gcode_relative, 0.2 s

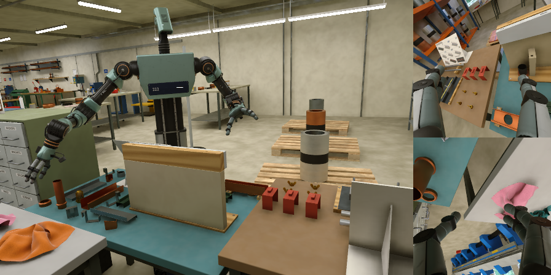R 465 -637 210, 15 -49 -86, 97 -8 22, 77, tips 0 -48 146, 12 47 146, -12 47 147. L 535 286 366, 91 -14 -39, -34 -78 -52, 126, tips 0 75 145, 12 -74 147, -12 -74 147. Base. Camera 1742 -113 614, -96 18 -23, 20 98 -6

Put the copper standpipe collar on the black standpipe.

T1 G91 G1 X-43.3 Y-11.3 Z-26.0 A2.0 B3.1 C3.5 S77.8
